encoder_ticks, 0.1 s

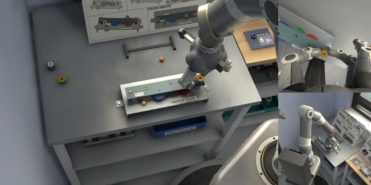R joints -24 20 -44 138 16 34 46, 397 -117 63, -1 -4 -100, -9 -99 4, 17, tips 0 -22 157, 30 95 176, 0 18 159, -30 95 176. Torso joints 683. Base. Camera 144 446 1004, 32 -37 -87, -71 -70 4
1779,2281,1546,3615,2231,2430,2576,17,0,-22,157,30,95,176,0,18,159,-30,95,176,683,0,0,2048

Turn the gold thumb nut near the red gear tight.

1771,2280,1539,3621,2234,2429,2596,4,0,-23,157,30,95,176,0,18,160,-30,96,176,683,0,0,2048
